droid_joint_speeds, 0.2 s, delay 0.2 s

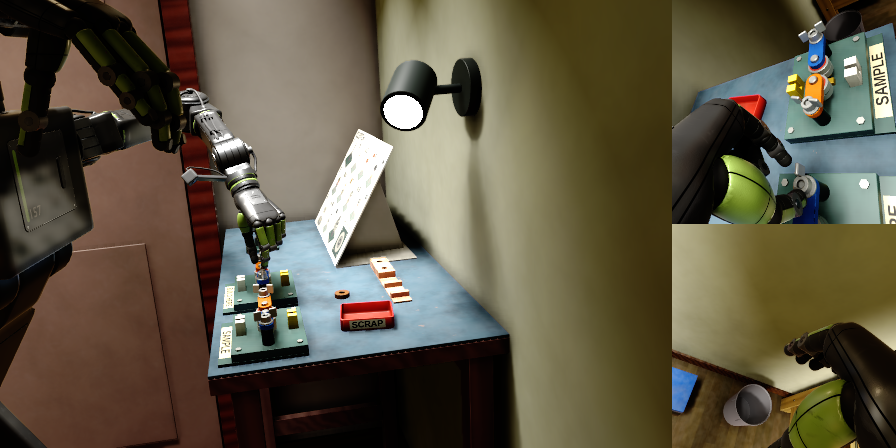R joints 131 74 -88 81 -90 96 -173, 441 -487 417, -1 0 -100, 100 0 -1, 96, tips 15 -12 123, 21 106 124, 4 106 125, -13 107 122, -28 104 102. L joints 103 62 -116 125 75 -37 20, 410 154 100, 0 -3 -100, -65 76 -2, 12, tips 15 -27 124, 15 -66 125, 6 -43 74, -9 -40 66, -22 -39 60. Torso joints 437. Base. Camera 663 -946 459, -8 96 -26, 99 7 -8

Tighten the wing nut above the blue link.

[0.00, 0.00, 0.00, 0.00, 0.00, 0.00, 0.00, 0.00, 0.000, 0.000, 0.000, 0.000, 0.000, 0.000, 0.000, 0.000, 0.000, 0.000, 0.000, 0.000, 0.000, 0.000, 0.000, -0.12, -0.02, -0.01, 0.01, -0.24, 0.01, 0.19, 0.92, 0.000, 0.000, 0.000, 0.000, 0.006, 0.000, 0.000, 0.000, 0.000, -0.005, 0.000, 0.000, 0.000, 0.000, 0.000, 0.002, 0.000, 0.000, 0.00]
